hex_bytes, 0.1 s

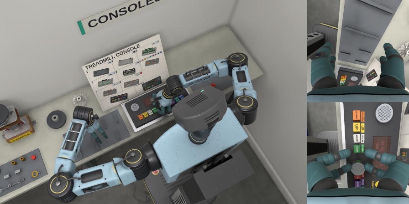R 22 1367 534, -34 93 -17, -45 0 89, 26, tips 19 -21 109, 19 21 109, -19 21 109, -19 -21 108. L -291 1311 397, 1 100 0, -68 1 73, 112, tips 18 66 131, 19 -66 131, -19 -66 131, -19 66 131. Base. Camera 1435, 0 92 38, 100 0 0

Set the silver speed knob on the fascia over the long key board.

7FB7F481A800800800C44800800800800800800800800800800800800800800800800800800000800800800800800800800800800800800800800800800
